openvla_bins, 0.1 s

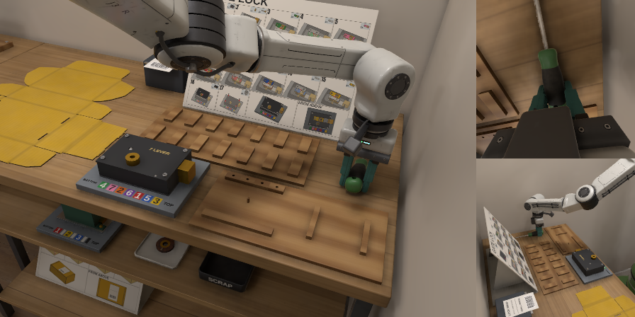R 233 44 794, -4 80 60, 91 28 -31, 33. Base. Camera 1368, 4 -80 -60

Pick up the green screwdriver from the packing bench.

127 117 120 128 128 128 83 128 128 128
